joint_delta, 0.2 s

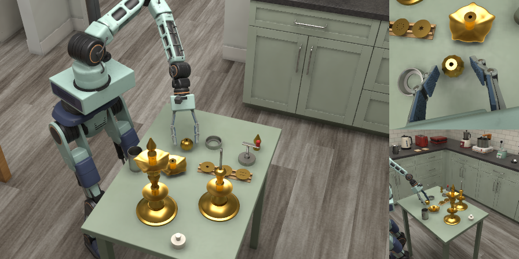R joints -97 69 -56 128 68 18 36, 397 150 839, 44 -37 -82, -65 -76 0, 75. Torso joints 407. Base. Camera 1396 -890 2132, -51 56 -65, 74 67 -1

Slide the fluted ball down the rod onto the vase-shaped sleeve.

R522496519497514479481500
